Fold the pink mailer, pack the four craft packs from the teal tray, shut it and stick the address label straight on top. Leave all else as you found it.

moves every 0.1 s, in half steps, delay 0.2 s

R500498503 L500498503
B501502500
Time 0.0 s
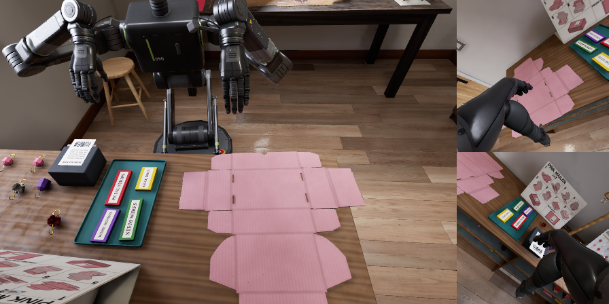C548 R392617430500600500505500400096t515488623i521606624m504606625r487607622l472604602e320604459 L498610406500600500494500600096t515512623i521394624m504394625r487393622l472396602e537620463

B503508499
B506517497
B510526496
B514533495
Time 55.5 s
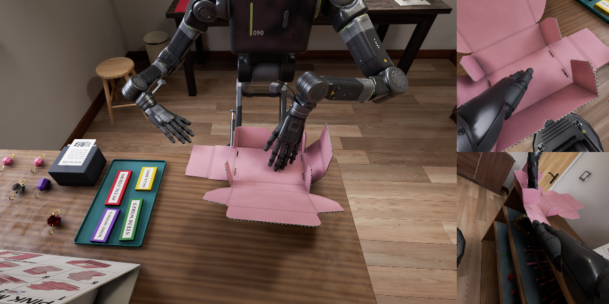C548 R445670429521596481573472438028t555604575i527644597m504650606r482645598l460623585e431640520 L535658409472585545518459589031t555396575i527356597m503346601r483355597l460378586e626625436

R570556555493542496500e630486594 Lm496515513
R576560513493534496500e580482557 Lr493502502
R563548473496522496500e519490520 Lm496515514
R536522448499512499500e480506485
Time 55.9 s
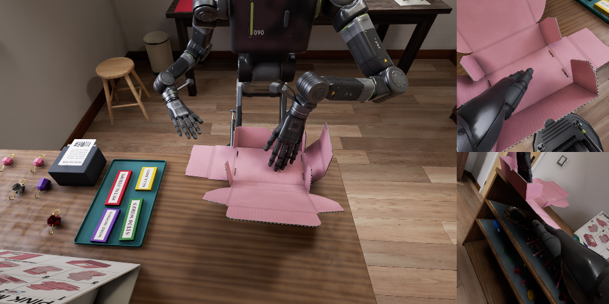C548 R457681444517593469546464419028t555604575i527644597m504650606r482645598l460623585e460640546 L535658409472585545518459589031t555396575i527356597m504346601r483355598l460378586e626625436

R518504435500506500500 Lm496515514r492501501
R515498432500504500500 Lm497515514
R508474448500498500500
R498440469500488500500
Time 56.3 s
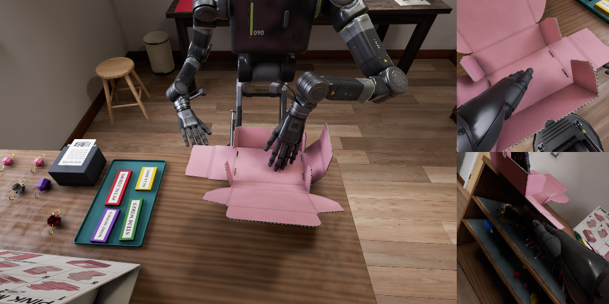C548 R464686434516593466538463416028t555604575i527644597m504650606r482645598l460623585e460641545 L535658409472585545518459589030t555396575i527356597m504346601r482355598l460378586e626625436

R488420476500474500500 Lm497516515
R487422466500460500500i499497503e401492440 Lr493502501
R491424453499450499500i499501498 Lr493501500
R501428449499446499500 Lr493501499
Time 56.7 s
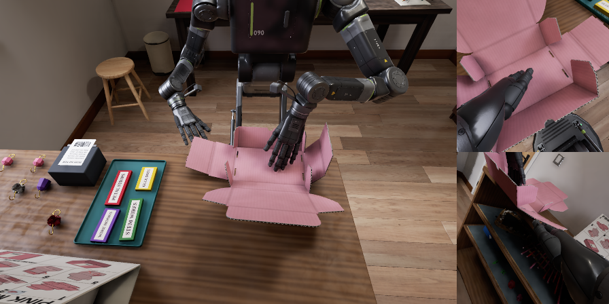C548 R463674427520593468549463421028t555604575i527642599m504650606r482645598l460623585e452644537 L535658409472585545518459589030t555396575i527356597m504346601r482355598l460378586e626625436

R517432451500444500500i500504494 Lr493502500
R529442452501444499500i501503496
R545450460501454499500i501502497 Lm497516515r495503502
R561460469500470500500i501501499 Lr496504503
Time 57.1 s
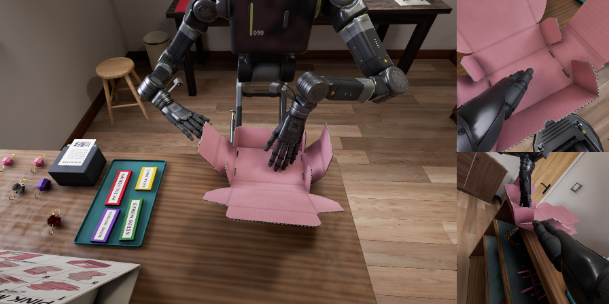C548 R465659418530593478576463446027t555604575i526642598m504650606r482645598l460623585e431641516 L535658409472585545518459589030t555396575i527356597m504347602r480355596l460378586e626625436

R580472479500484500500i501501499 Lr497504503
R585486485499494499500m501504494 Lm497515514r498503503
R562494490m501505494 Lr498502502
R528498495i500500501m501505493 Lm496515513r498502503
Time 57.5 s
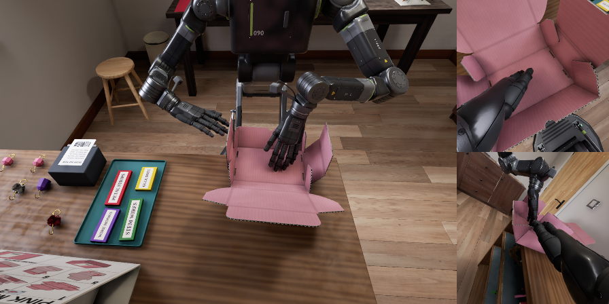C548 R479652413534593485585463462028t555604575i527643596m503649607r482645598l460623585e426639498 L535658408471585545518459589030t555396575i527356597m505347603r480356596l460378586e626625436

Rm501504493 Lm496514513r498502503
Rm501504493 Lr499503504
Rm501504493 Lm495515513r499504505
Rm501503493 Lr499504506
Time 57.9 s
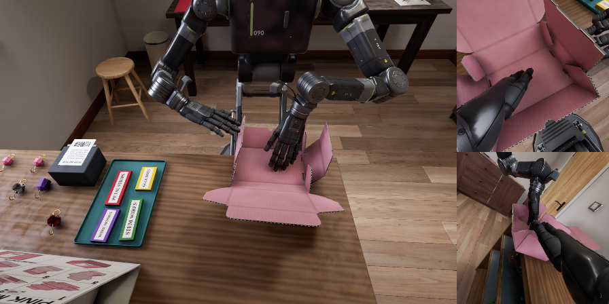C548 R484652412534593484585462462029t555604575i527644597m504652605r482645598l460623585e428641495 L535658408472585545517459589030t555396575i527356597m505347602r481355596l460378586e626625436

Rm501499498 Lr499503504
Rm501501496
Rm501502496 Lm494514513r500503503
R494494497501500501500m501502497
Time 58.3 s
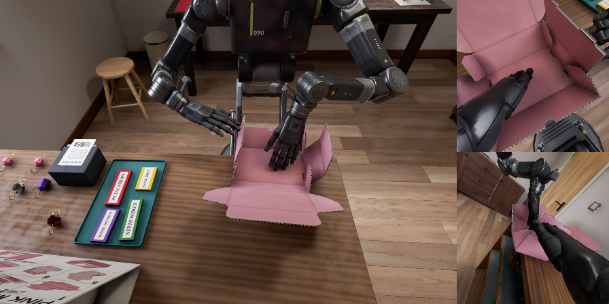C548 R484652412535592484584462462030t555604575i527644597m505653601r482645598l460623585e428641495 L535658408472585545517459589030t555396575i527356597m506347602r481355597l460378586e626625436

R459464503507504507500m500501499e473478495 Lm493514513r500503504
R422430511514510514500e448454495
R427412520527528513500m500500501
R456414523537548509500m500500501 Lm492514513r500503504
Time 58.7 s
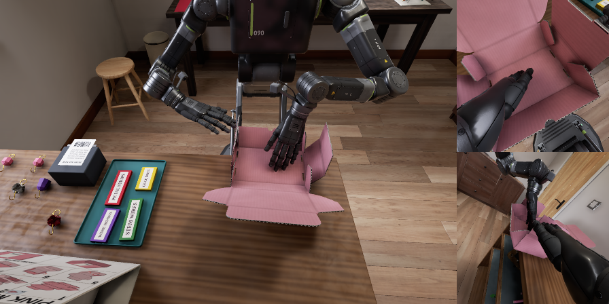C548 R479647413531594486585466459031t555604575i527644597m505655598r482645598l460623585e426640495 L535658409472585545517459589030t555396575i527356597m506347602r481355597l460378586e626625436

R501442513534562498500 Lm492514512r501503504
R538476497524566485500m499499503 Lr501505505
R568508482516568473500e546550511 Lr502506507
R584526472508568468500e583580514 Lr501505505
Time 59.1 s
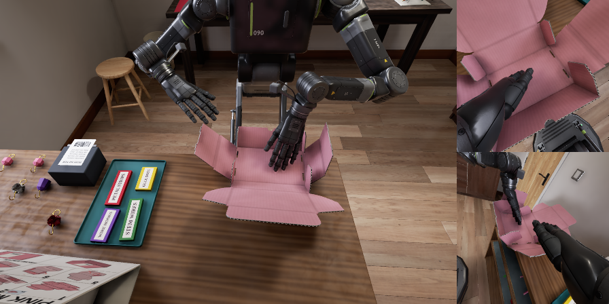C548 R472632417526596497565480426031t555604575i527644597m505655599r482645598l460623585e416630495 L535658408472585545517459589030t555396575i527356597m506347602r481355598l460378586e626625436

R594534468501568466500e614594521 Lm491514512r501504504
R597536468499566465500m500499501e645596527 Lr502506506
R598536469499568465500 Lr501501500
R590532472499564467500e677564540 Lr501501499
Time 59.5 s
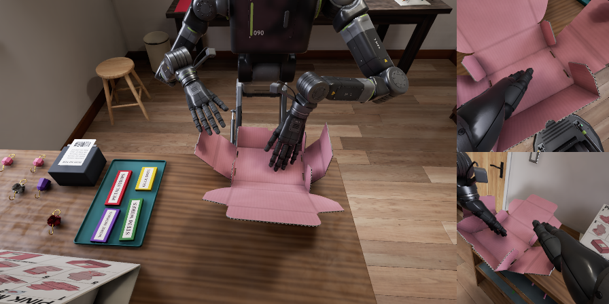C548 R490637412544589484517475405030t555604575i527644597m504654601r482645598l460623585e431644498 L535658408472585544517459590029t555396575i527356597m506348603r482357600l460378586e626625436

R557520481500540480500e613530528 Lm490513512
Re544508511 Lm490513512r501502500
R501504496500502500500 Lm489513512r501503502
Lr501503503
